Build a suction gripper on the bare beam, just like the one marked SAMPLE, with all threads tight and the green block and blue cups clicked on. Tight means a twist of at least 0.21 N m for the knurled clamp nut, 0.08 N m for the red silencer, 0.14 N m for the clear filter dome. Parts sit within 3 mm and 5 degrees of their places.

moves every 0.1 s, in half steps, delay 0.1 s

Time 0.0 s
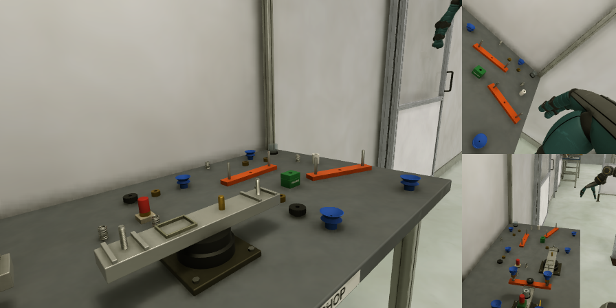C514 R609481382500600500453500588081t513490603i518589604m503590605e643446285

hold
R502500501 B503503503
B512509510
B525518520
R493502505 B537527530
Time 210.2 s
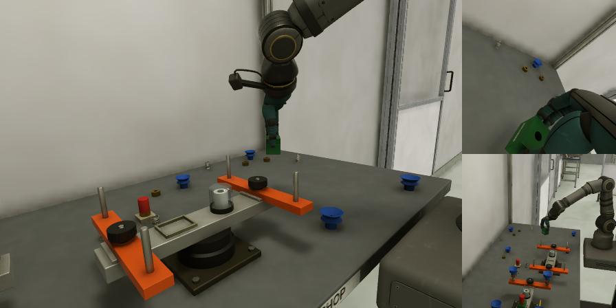C514 R518525390500600500500500600035t513516604i517563605m503564605e588447336

R451494430497418500500
R451494430499418502500
R451494430499418502500
R452494432499418502500
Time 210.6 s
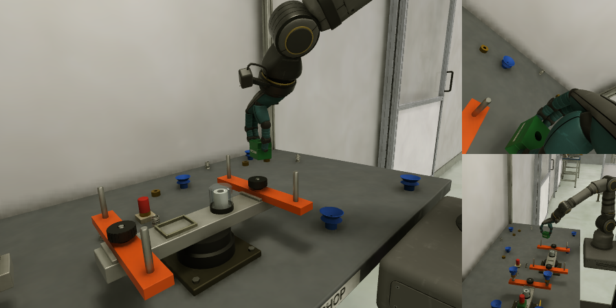C514 R510525378501600500455500589035t513516604i517563605m503564605e593446333

R451494433499418502500
R451494433499418502500
R449496432499418502500
R449496432500418500500
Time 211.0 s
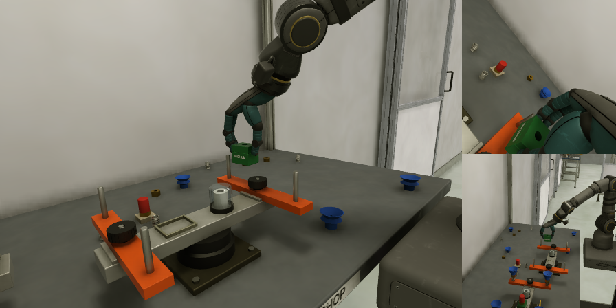C514 R502524367501600500420500560035t513516604i517563605m503564605e594446333

R449496432499418502500
R449494432499418502500
R449494432497418500500t500518495
R449496432497418500500
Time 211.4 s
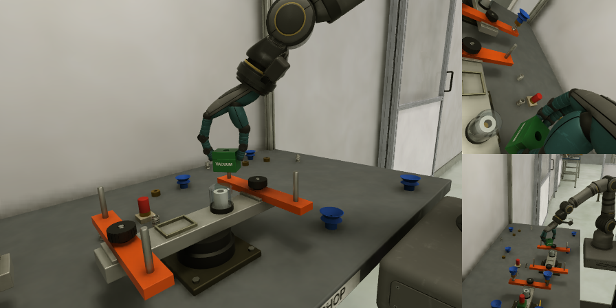C514 R494523355501600501402500518035t513516604i517563605m503564605e589447334

R449500429497418500500
R449504429497418500500
R449510432499420502500
R454518436497424500500
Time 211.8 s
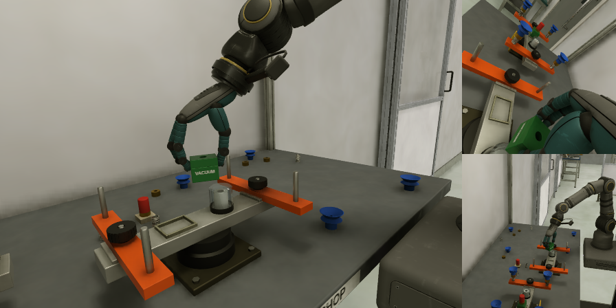C514 R486523344501600501404501473035t512516604i517563605m503564605e579449336

R461530446497434500500
R469538458497448500500
R481538472499466502500
R490534487499482502500
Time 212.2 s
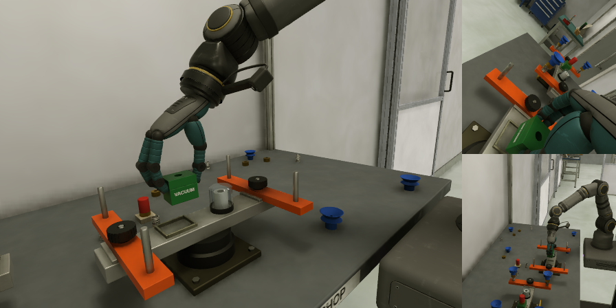C514 R479528335501600501420501441035t512516604i517563605m503564605e569453339

R497520495499492502500
hold
Rt502518496
hold
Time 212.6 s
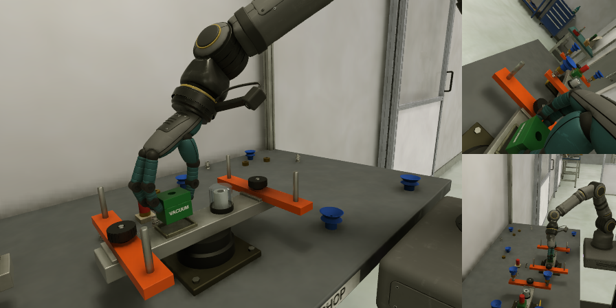C514 R478532334500600500423500436035t512516604i517563605m503564605e567454339

hold
R504504501502502504500
R510508500503504505500
R510510500503504505500
R506510502
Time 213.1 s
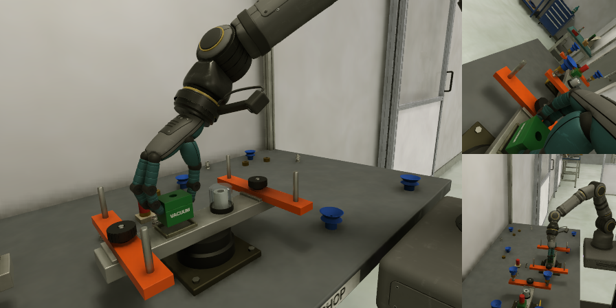C514 R479533333498600502422499437035t512516604i517563605m503564605e569453339

R500510503
R496510502
R494508501
R494508501
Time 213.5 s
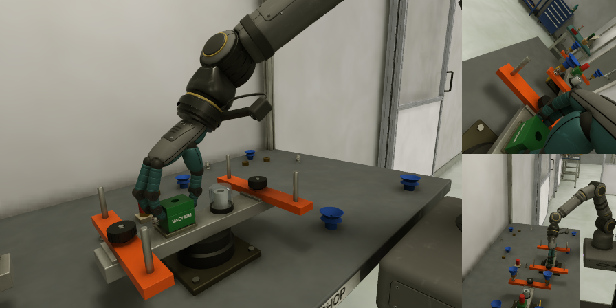C514 R479535334498600502422499438035t512516604i517563605m503564605e568453339

hold
hold
hold
hold
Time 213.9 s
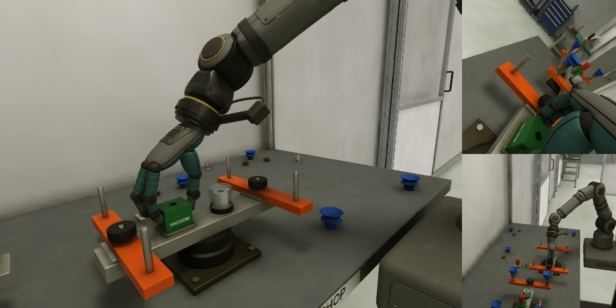C514 R478536334497600502422499438035t512516604i517563605m503564605e567454339

R502502501
R503504502
R503508502
R503510502
R502510501
Rt503518496m500493498
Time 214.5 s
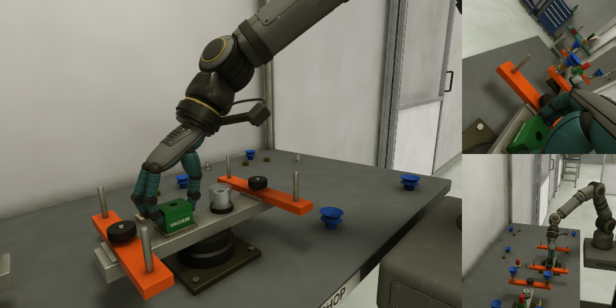C514 R479536334497600502422499438035t512516604i517563605m503564605e567454340

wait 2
R502504501t501510499i500494499m500497499
R502500501500498500500t500501500i500501500m500500501
R502498501500496500500t500499500m500501500
R502496501t500499500i500502500m500502500
R502486501500496500500t500498500i500502500m500502500
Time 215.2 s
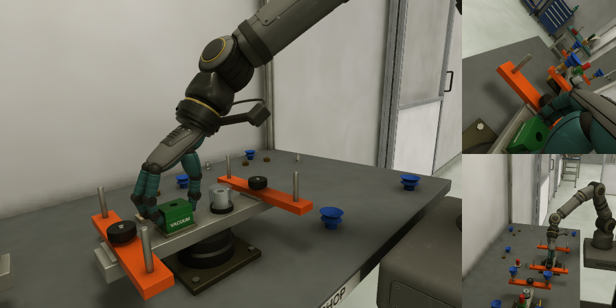C514 R479536333497600502423499437038t512514604i517564605m503564605e567454340

R501474506t500498500i500503500m500503500
R489466524500504500500t501491500i500508500m500508500
R473470547498510499500t501487500i500513500m500513500
R451486581498516499500t501487500i500513500m500512500
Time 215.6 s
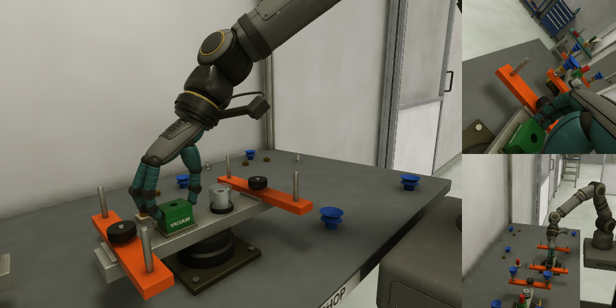C514 R478532335497600502423499437049t512509604i517570605m503570605e567454340

R435504604497520498500t500492500e440540527
R427520621497524498500
R423530626498524499500
R426534623498524499500
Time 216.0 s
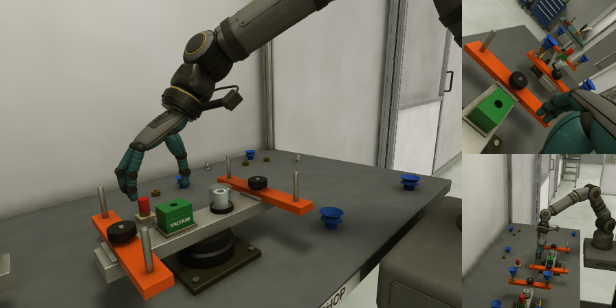C514 R468533351499600501416500446069t512498604i517580605m503580605e557461345

R431536616500522500500
R442536599498520499500
R454536581500516500500
R469532555500512500500
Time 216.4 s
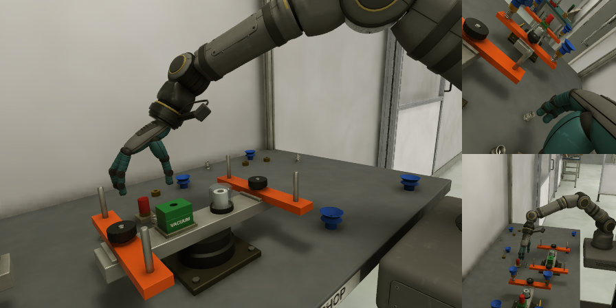C514 R457539369501600500410501456070t512498604i517580605m503580605e547475352

R481526534
R490516515
hold
hold
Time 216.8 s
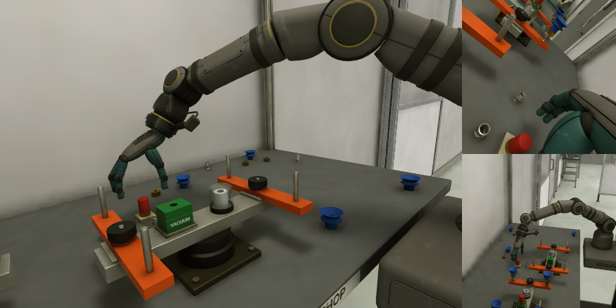C514 R453543374501600500409501460070t512498604i517580605m503580605e544479354

hold
hold
R502518501t500506500i500494500m500494500
R500536500t500512500i500488500m500489500
R500550500t500512500i500487500m500488500
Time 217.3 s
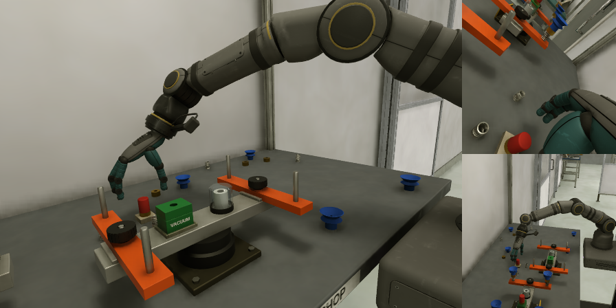C514 R453544374501600500409501460064t512501604i517577605m503577605e544480355

R500546500t500512500i500487500m500488500
R502532501t500511500i500488500m500488500
R502518501t500511500i500488500m500488500
Rt500510500i500488500m500488500
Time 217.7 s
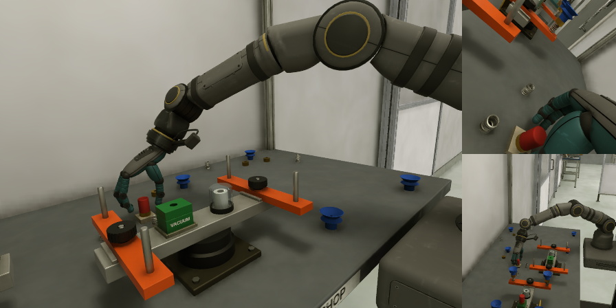C514 R453552374501600500409501460034t512515605i517561605m503562605e543482355

Rt500510500i500495500m500495500
Rt500503500i500495500m500495500
Rt500504500
Rt500501499m500499499
